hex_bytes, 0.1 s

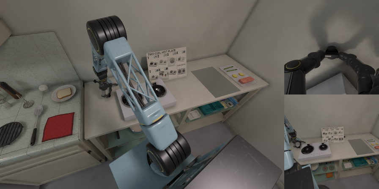R -310 811 695, -1 100 1, 30 0 95, 30, tips 0 -28 176, 30 124 157, 0 26 178, -30 124 157. Camera 841, 0 76 65, 100 0 0

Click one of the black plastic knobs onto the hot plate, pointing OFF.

8018007F9800800800EAA80084B7DF8007EA80E8007947C58007EA80E
